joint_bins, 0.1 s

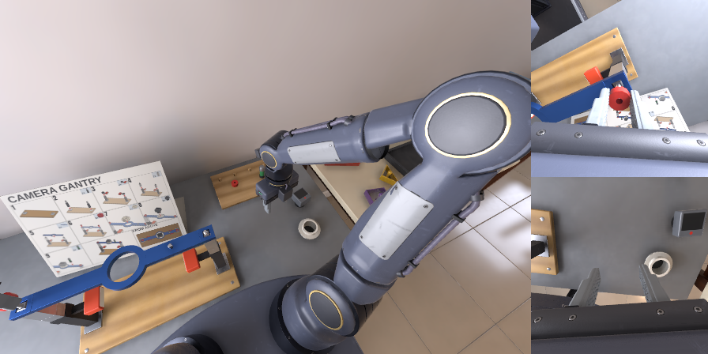R joints -12 10 -3 124 -25 52 13, 343 -199 202, 0 0 -100, 22 -98 0, 52. L joints 2 -7 -19 109 -22 72 135, 306 392 295, -1 0 -100, 50 87 -1, 27. Torso joints 501. Base. Camera 41 -30 759, 57 -25 -78, -41 -91 0

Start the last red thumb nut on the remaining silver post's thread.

128 128 128 128 128 128 128 121 128 128 128 129 128 127 127 1 128 128 128 128
